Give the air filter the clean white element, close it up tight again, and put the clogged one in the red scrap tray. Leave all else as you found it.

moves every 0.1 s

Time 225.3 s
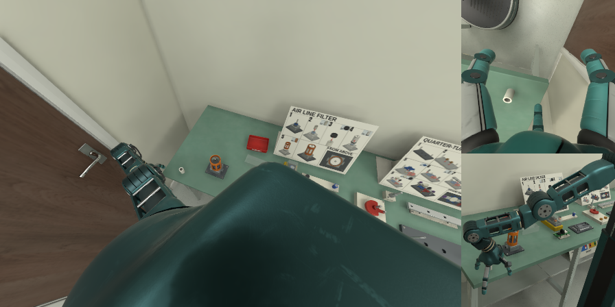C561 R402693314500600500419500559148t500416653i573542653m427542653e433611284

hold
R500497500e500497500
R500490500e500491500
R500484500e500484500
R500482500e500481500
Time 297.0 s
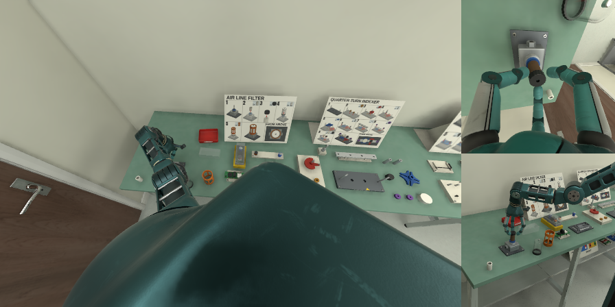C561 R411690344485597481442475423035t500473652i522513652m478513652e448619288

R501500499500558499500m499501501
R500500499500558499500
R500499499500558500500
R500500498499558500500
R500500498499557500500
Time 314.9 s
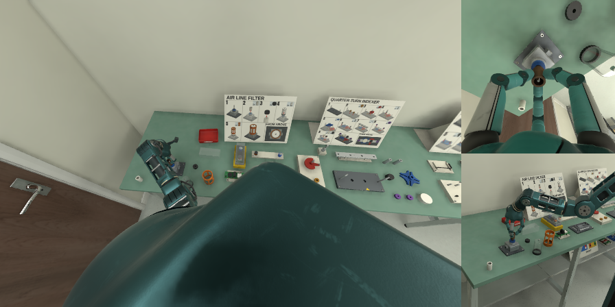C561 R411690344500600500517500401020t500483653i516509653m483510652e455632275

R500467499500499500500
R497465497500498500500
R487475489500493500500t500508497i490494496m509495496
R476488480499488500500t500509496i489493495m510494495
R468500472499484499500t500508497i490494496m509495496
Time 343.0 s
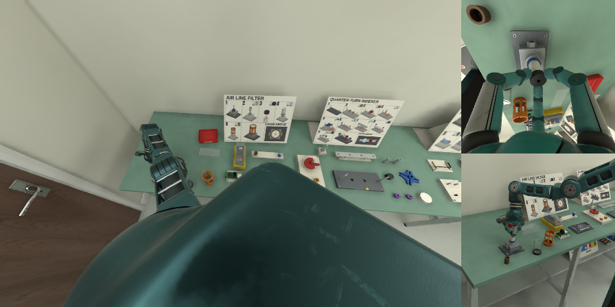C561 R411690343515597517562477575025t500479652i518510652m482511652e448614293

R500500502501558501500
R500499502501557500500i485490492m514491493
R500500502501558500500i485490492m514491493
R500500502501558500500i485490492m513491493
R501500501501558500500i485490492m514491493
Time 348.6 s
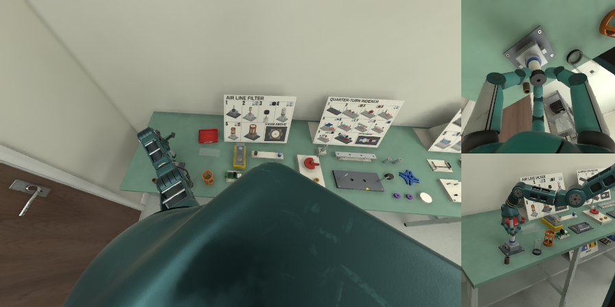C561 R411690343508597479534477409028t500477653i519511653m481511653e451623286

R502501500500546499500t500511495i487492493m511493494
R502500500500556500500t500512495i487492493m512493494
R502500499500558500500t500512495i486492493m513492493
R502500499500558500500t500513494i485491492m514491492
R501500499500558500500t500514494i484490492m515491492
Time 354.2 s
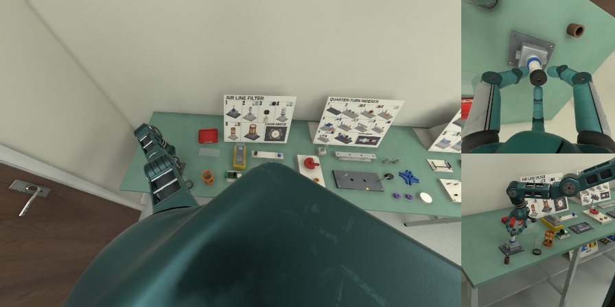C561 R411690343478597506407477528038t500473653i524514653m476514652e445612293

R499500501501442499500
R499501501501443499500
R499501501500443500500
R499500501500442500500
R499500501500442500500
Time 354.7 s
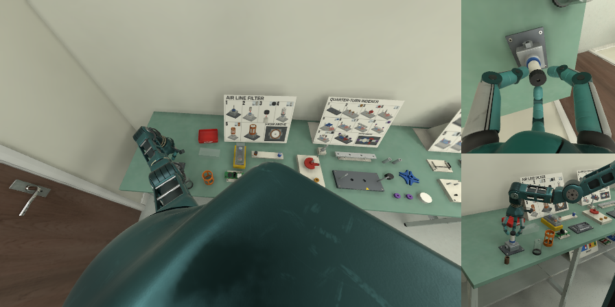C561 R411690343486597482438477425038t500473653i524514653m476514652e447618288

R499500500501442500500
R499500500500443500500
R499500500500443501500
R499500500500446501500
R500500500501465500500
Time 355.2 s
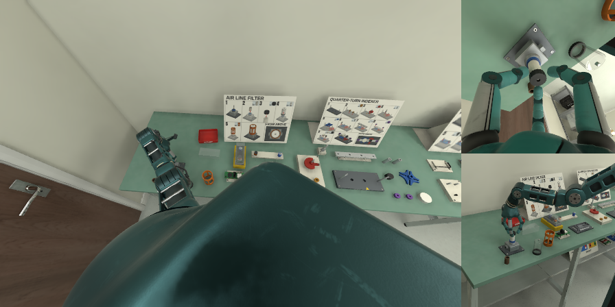C561 R411690343508597478533477408038t500473653i524514653m476514652e450622286

R500500501
hold
hold
Rt500503500i496498499m502499500
R501500500500501501500t500505500i495497499m504498500
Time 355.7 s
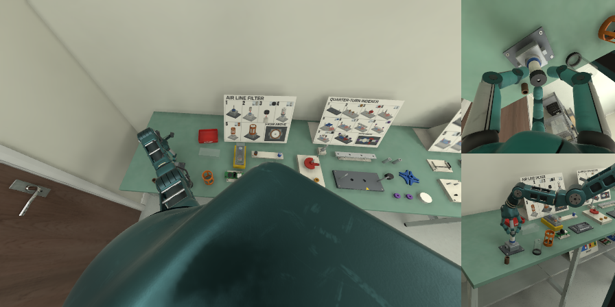C561 R411690343510597480543478412035t500474653i522513653m477513652e450622286

R501499500500502501500t500505500i495497500
Rt500505500i496498500m504498500
R500500500499502499500t500501500i496498500m504498500
R500500499499506499500t500502499i498499499m501499499
R501500499500525500500t500506497i493496496m507496496
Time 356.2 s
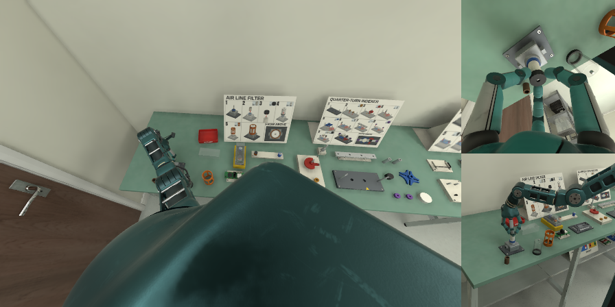C561 R411690343508597478534477409028t500477653i518511653m480511652e450622286

R501501499500546500500t500512495i487492493m512493494
R502500500500556500500t500515493i484490491m515491492
R502500499500558500500t500514494
R501500499500558499500
R501499499500558499500
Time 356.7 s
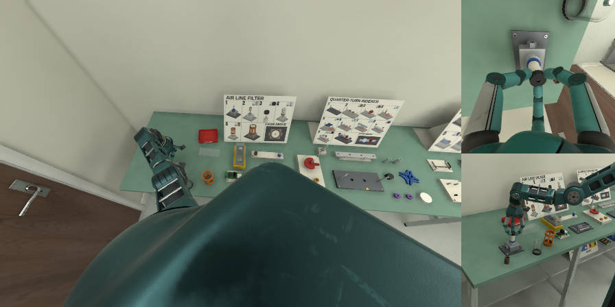C561 R411691343486597482441477423025t500479652i517510652m482511651e448620287

R501499499500558500500
R501500499500558500500
R500499499500558500500
R500499499500557500500
R500499499499557500500
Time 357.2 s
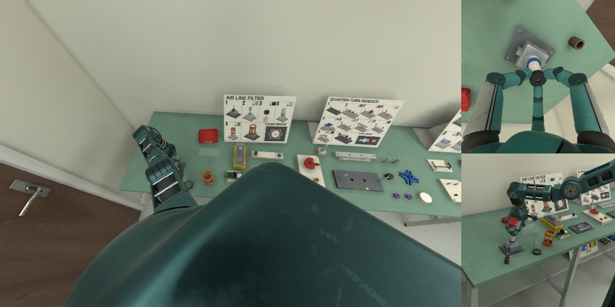C561 R411691343478597504404477513025t500479652i517510652m482511651e445614291

R499500499499558500500
R499499499499558500500
R499499499500558501500
R499500499500558501500
R499499500500558501500
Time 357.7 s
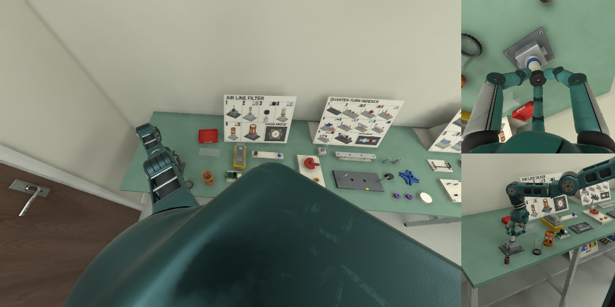C561 R411691342490597521455477586025t500479652i517510652m482511651e445610295

R499499500500558501500
R499500500500558501500
R499500501500558501500
R499500501500558501500
R499500501501558500500
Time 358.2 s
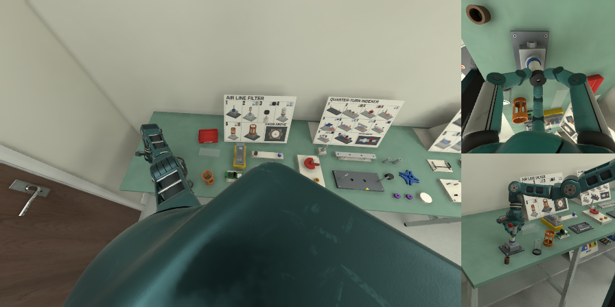C561 R411691343515597517562477576025t500479652i517510652m482511651e448614293

R500500501501558500500
R500500501501558501500
R500500501501558501500
R501500501501558500500
R501500501501558500500i485490491m514491493
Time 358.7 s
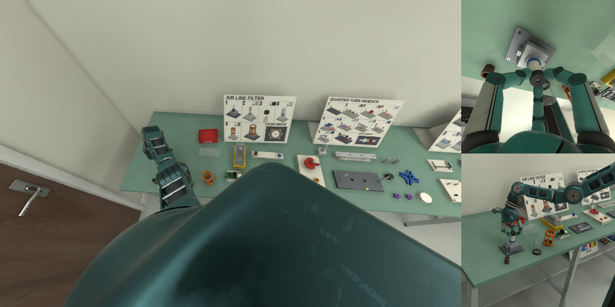C561 R411691343523597495596477484025t500479652i517510652m482510651e451620289

R501500501501558500500i485490491m513491493
R501500501502555500500i485490492m514491493
R501499501502535500500i485490492m514491493
R500499500i485490492m514491493
R500500500501502499500i485489492m514491493
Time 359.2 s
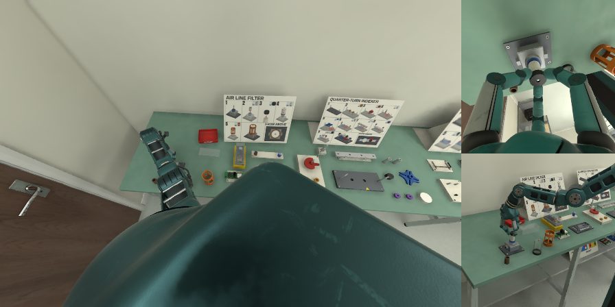C561 R411691343515597483568478430025t500479652i517510652m482511652e451623286

Ri485489492m514491493
Ri485489492m514491493
Rt500510496i489492494m510493495
R500499500500499500500t500503499i496497499m504498499
Rt500499500i501500500m499500500
R500500499500498500500t500499500
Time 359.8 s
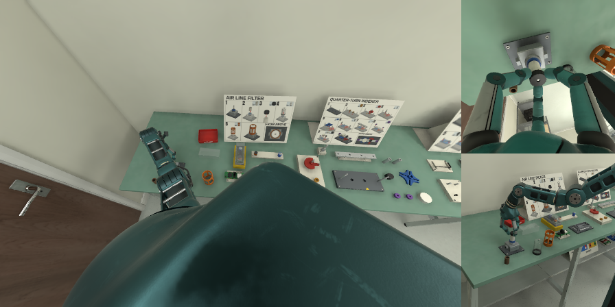C561 R411691343516597484568478431026t500478652i518510653m481511652e451622286

R500500499500493500500t500499499i501501499m499501499
R499500499500474500500t500498500i502501500m498501500
R499500499500455499500t500497500i503502500m497502500
R500500499500445500500i502501500m498501500
R500500499500442500500i502501500
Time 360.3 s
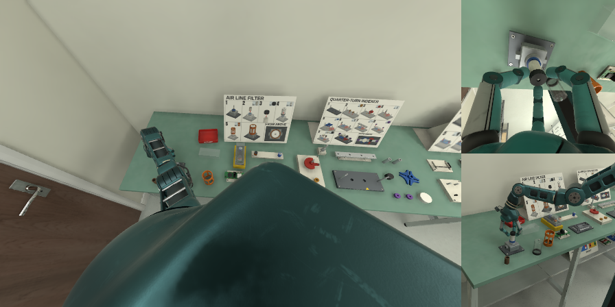C561 R411691343523597495595477478034t500474652i522512652m478513652e451621288

R500500499500442500500i502501500m499501500
R500500499499442500500m499501501
R501499499499442500500t500499500
R501499499500442501500
R501500499500442501500
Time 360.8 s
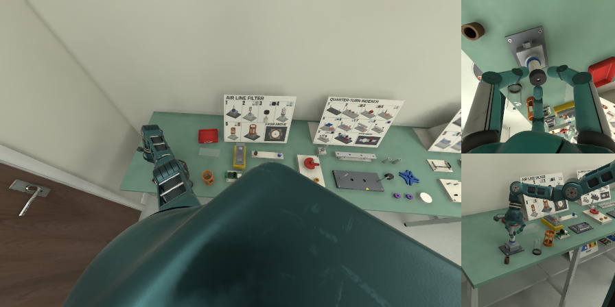C561 R411691343515597517565477572037t500473652i523513652m477513653e449616292

R501500499499442500500
R501499500500443499500
R501499500500443499500
R502500499500442499500
R501499500500442500500
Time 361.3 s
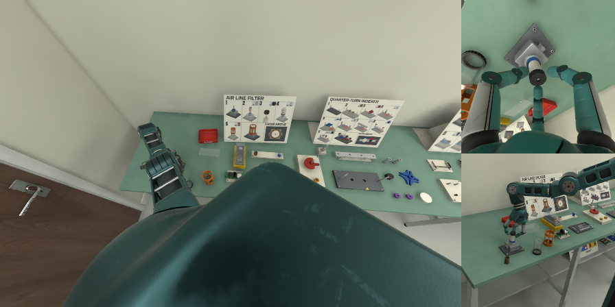C561 R411691343495597523479477595038t500473652i523514652m477513653e446610295

R501500500499442500500
R501500501500442499500
R501500501500442499500
R500500501500443500500
R499500501500443500500
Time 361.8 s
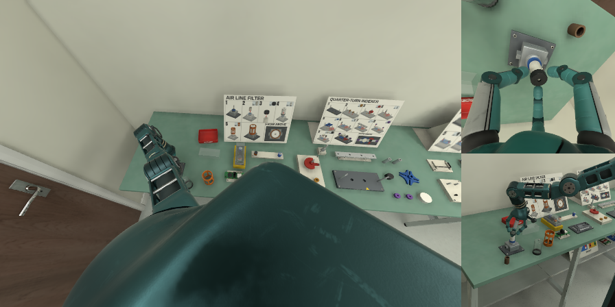C561 R411691343478597506407477528038t500473652i523514652m477513653e445612293

R499500501501442500500
R499500501501442500500
R500500501500442500500
R499500501500443499500
R499500500501443500500
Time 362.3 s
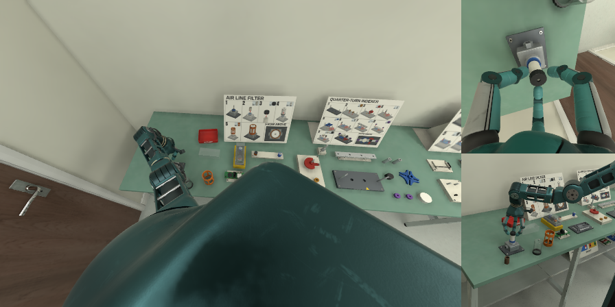C561 R411690343485597482438477425038t500473652i523514652m477513653e447618289

R498500500501442500500
R499501500500442500500
R499500500500442500500
R499500500500447501500
R500500501501466501500
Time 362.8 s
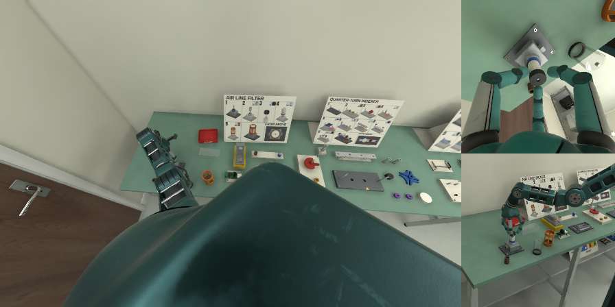C561 R410691343508597478533477408038t500473652i523514652m477513653e450622286

hold
R500500499500498500500
R500500499
Rt500503500i498499500m503498500
Rt500505500i496497500m505497500
R500500500500501500500t500505500
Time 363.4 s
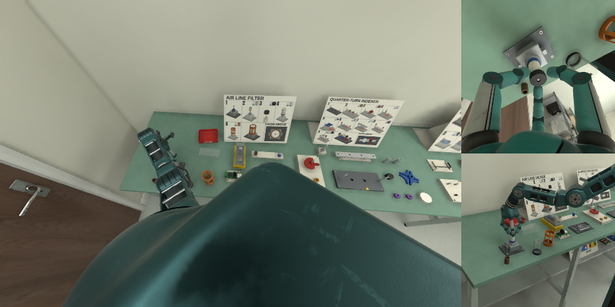C561 R411691343510597480543478413033t500475652i522513653m479512653e451623286

R500500500500502500500t500505500i496497500m505497500
Rt500502500i496497500m501500500
R500500499500502500500i499499499m502499499
R501500499500506500500t500506497i493496496m508495496
R501501500499525500500t500510496i488493494m513492494
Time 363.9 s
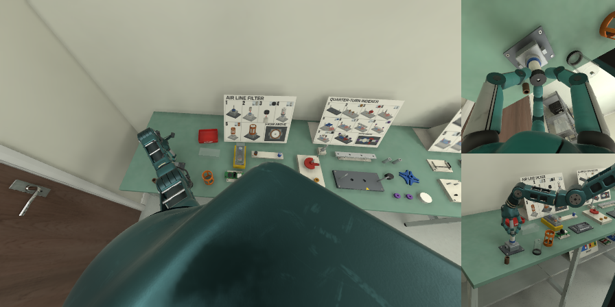C561 R411690343509597480540478411028t500477653i519511653m481511653e451623286

R502500500499546500500t500510496
R502500499500556500500m512493494
R502500499500558499500t500511495i488493494m513492493
R502500499500558499500t500512495i487492493m515491492
R501500498500558500500t500513494i485491492m517490491
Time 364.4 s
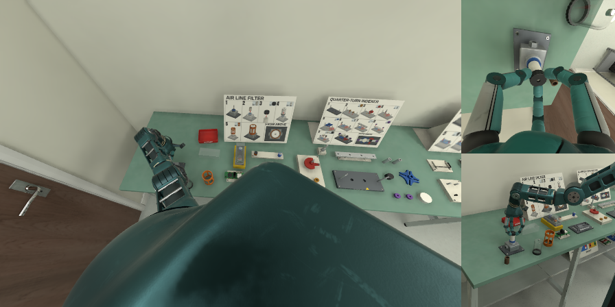C561 R411691343488597481449477417025t500479652i518510652m482510652e448620287

R501500498500558500500
R501500498499558500500m516490491
R500499498499557500500
R500500498499557500500
R500499498500558500500
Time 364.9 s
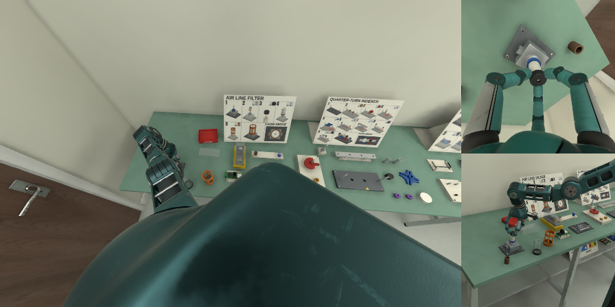C561 R411691343477597501403477503025t500479652i518510652m482510652e445614291

R499499498500558500500
R499500498499557500500
R499499499499557500500
R499499499500558500500
R498500499500558500500
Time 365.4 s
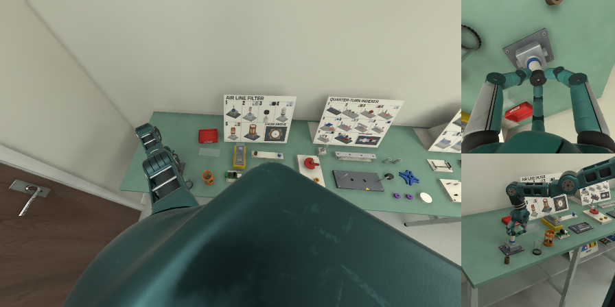C561 R411691342490597521455477586025t500479652i518510652m482510652e445609295

R498500500500558501500
R498499500500558501500
R498499500500558501500
R498500501500557501500
R499500501500557500500
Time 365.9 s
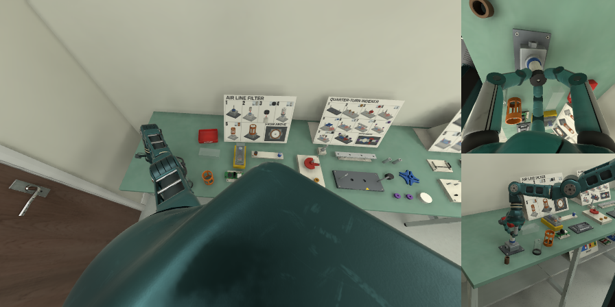C561 R411691342513597519553477582025t500479652i518510652m482510652e448614293

R499500501501558500500
R499500501501558500500
R500500502501558500500
R500500502501558500500
R501500501501558500500
